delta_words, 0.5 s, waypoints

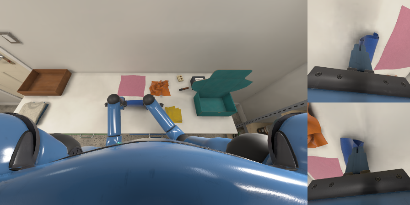R -32 776 366, 0 96 28, -1 28 -96, 2. L -247 776 368, 0 96 28, 1 -28 96, 2. Base. Head 0 63. Camera 846, 0 89 46, 100 0 0

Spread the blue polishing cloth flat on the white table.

R down 31 near 38 tipaway 6 close 2 L down 30 near 38 tipaway 6 close 2 B500500500
